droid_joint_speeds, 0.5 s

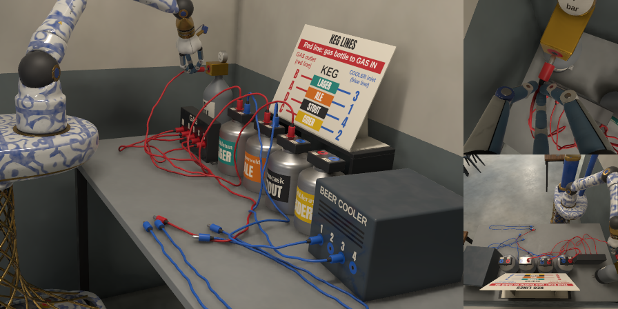R joints -51 42 -55 84 62 57 76, 636 228 1042, 33 33 -88, -4 -93 -37, 4, tips 0 -14 148, 3 5 147, -8 6 146. Torso joints 544. Base. Camera -254 -1722 1478, 45 83 -33, 88 -46 6

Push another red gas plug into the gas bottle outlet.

[0.05, 0.05, 0.02, -0.09, 0.00, 0.03, 0.03, 1.00, 0.000, 0.000, 0.000, -0.001, 0.000, -0.002, 0.002, 0.000, -0.001, 0.000, 0.000, 0.000, 0.000]
